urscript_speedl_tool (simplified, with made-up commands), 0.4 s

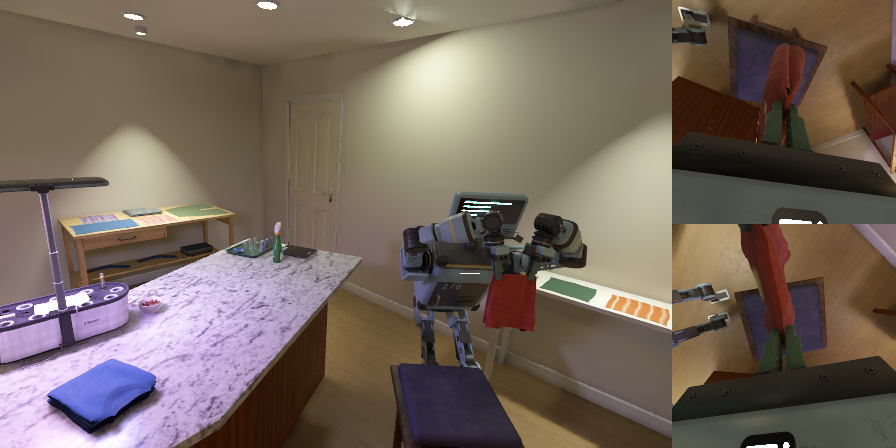R 625 476 1179, 19 97 -13, 2 -14 -99, 6. L 748 475 1183, -22 97 -14, 1 -14 -99, 7. Base. Camera 727, 1 25 97, 100 -5 0

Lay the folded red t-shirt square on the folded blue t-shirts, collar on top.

right: speedl(in_tool([0.000, 0.000, 0.000, 0.00, 0.00, 0.00]), a=5)
right: rq_move(239)
left: speedl(in_tool([0.000, 0.000, 0.000, 0.00, 0.00, 0.00]), a=5)
left: rq_move(239)
set_base([0.053, -0.015, -0.060])
